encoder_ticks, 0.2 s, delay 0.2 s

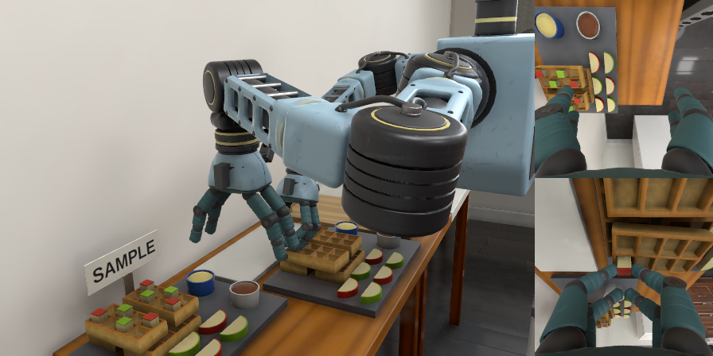R joints 90 5 -108 94 -89 50 82, 372 140 938, -3 37 -93, -99 -10 -1, 14, tips 19 -14 131, 19 16 131, -19 9 128, -19 -9 128. L joints 108 109 -100 138 -89 100 -146, 290 385 1052, 0 0 -100, -100 -9 0, 112, tips 19 72 127, 19 -72 128, -19 -73 128, -19 72 127. Torso joints 758. Base. Camera -127 889 1331, 57 -78 -28, -81 -58 -4
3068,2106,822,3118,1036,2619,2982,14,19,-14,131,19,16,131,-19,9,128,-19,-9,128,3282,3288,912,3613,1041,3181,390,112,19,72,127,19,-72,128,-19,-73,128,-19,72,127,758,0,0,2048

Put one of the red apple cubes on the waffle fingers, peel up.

3069,2106,822,3118,1036,2619,2982,16,19,-17,131,19,18,131,-19,11,128,-19,-11,128,3282,3288,912,3613,1041,3181,389,112,19,72,127,19,-72,128,-19,-72,128,-19,72,127,758,0,0,2048
